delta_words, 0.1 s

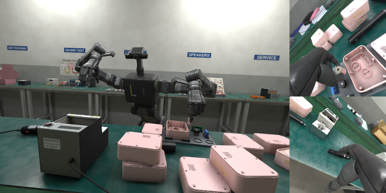R -297 69 794, 0 100 0, -16 0 -99, 96, tips 15 -12 123, 21 106 124, 4 106 125, -13 107 122, -28 104 102. L 225 204 619, 0 100 0, 17 0 99, 8, tips 15 -30 124, 15 -64 125, 6 -44 66, -10 -40 58, -21 -40 53. Base. Camera 303, 1 17 98, 100 -5 0

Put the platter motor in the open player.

R right 0t500500500i500500500m500500500r500500500l500500500 L left 42 down 6 away 28 tipaway 0 close 8t501484495i502515495m500500498r500499498l500499498 B500500500
